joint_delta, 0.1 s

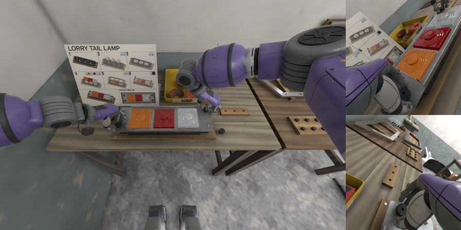R joints 103 19 -117 84 -98 99 -15, 469 -158 61, 0 0 -100, -15 -99 0, 33, tips 15 23 124, 24 71 125, 6 71 126, -10 40 66. L joints 105 76 -122 125 44 -34 43, 386 238 60, -1 0 -100, -88 48 1, 33, tips 15 -23 124, 23 -71 125, 7 -71 125, -10 -40 66. Torso joints 510. Base. Head 0 54. Camera 110 0 515, 58 0 -81, 0 -100 0

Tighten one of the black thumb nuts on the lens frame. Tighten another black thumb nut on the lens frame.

R526527467599412452408501t500500500m500500500r500501500 L425481566551339343795500t500500500i500500500r500500500 B500500500 E500499
